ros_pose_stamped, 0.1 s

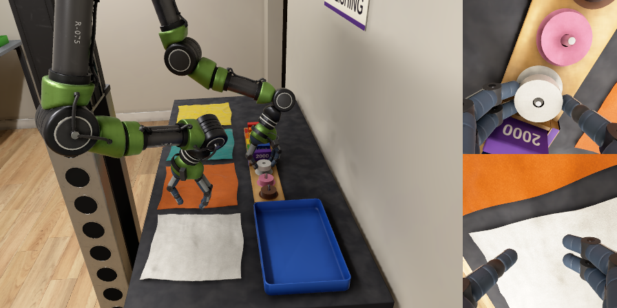R 171 -100 77, 0 0 -100, 98 -21 0, 49, tips 0 -33 145, 12 33 147, -12 33 147. L 402 137 44, 0 2 -100, -94 -34 -1, 42, tips 0 29 145, 12 -30 146, -12 -29 147. Base. Camera 294 -973 737, 0 86 -50, 100 -3 -5
right_pose: {position: {x: 0.1714, y: -0.1000, z: 0.0774}, orientation: {x: -0.778, y: -0.629, z: 0.001, w: 0.002}}
right_gripper: {position: 0.0491}
right_thumb: {thumb_x: 0.0000, thumb_y: -0.0334, thumb_z: 0.1451}
right_index: {index_x: 0.0115, index_y: 0.0328, index_z: 0.1465}
right_middle: {middle_x: -0.0115, middle_y: 0.0326, middle_z: 0.1467}
left_pose: {position: {x: 0.4023, y: 0.1372, z: 0.0443}, orientation: {x: -0.819, y: 0.574, z: 0.006, w: 0.008}}
left_gripper: {position: 0.0418}
left_thumb: {thumb_x: 0.0000, thumb_y: 0.0294, thumb_z: 0.1449}
left_index: {index_x: 0.0115, index_y: -0.0298, index_z: 0.1465}
left_middle: {middle_x: -0.0115, middle_y: -0.0292, middle_z: 0.1468}
base: {forward: 0.0000, left: 0.0000, turn_left: 0.000}

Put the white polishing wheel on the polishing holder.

right_pose: {position: {x: 0.1715, y: -0.0998, z: 0.0774}, orientation: {x: -0.778, y: -0.629, z: 0.001, w: 0.002}}
right_gripper: {position: 0.0496}
right_thumb: {thumb_x: 0.0000, thumb_y: -0.0335, thumb_z: 0.1451}
right_index: {index_x: 0.0115, index_y: 0.0325, index_z: 0.1466}
right_middle: {middle_x: -0.0115, middle_y: 0.0323, middle_z: 0.1467}
left_pose: {position: {x: 0.4027, y: 0.1371, z: 0.0378}, orientation: {x: -0.819, y: 0.574, z: 0.006, w: 0.008}}
left_gripper: {position: 0.0272}
left_thumb: {thumb_x: 0.0000, thumb_y: 0.0192, thumb_z: 0.1426}
left_index: {index_x: 0.0115, index_y: -0.0209, index_z: 0.1446}
left_middle: {middle_x: -0.0115, middle_y: -0.0204, middle_z: 0.1449}
